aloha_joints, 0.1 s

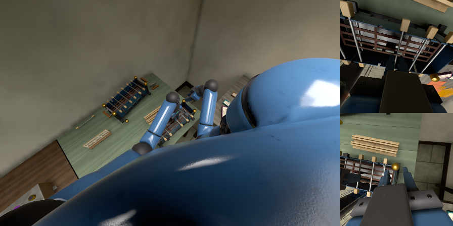R joints 35 -1 116 29 -103 -61, 445 -340 195, 40 30 -86, 59 -80 -1, 37. L joints -52 25 76 10 -104 74, 354 -199 142, -16 -6 -99, 33 -94 0, 14. Torso joints 785. Base. Camera 86 -26 890, 39 -18 -90, -42 -91 0
[-0.913, 0.441, 1.322, 0.170, -1.810, 1.286, 0.15, 0.609, -0.011, 2.023, 0.513, -1.803, -1.070, 0.40, 0.785, 0.000, 0.000, 0.000]

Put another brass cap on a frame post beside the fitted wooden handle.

[-0.854, 0.392, 1.460, 0.174, -1.882, 1.315, 0.15, 0.603, -0.013, 2.027, 0.511, -1.801, -1.066, 0.40, 0.785, 0.000, 0.000, 0.000]
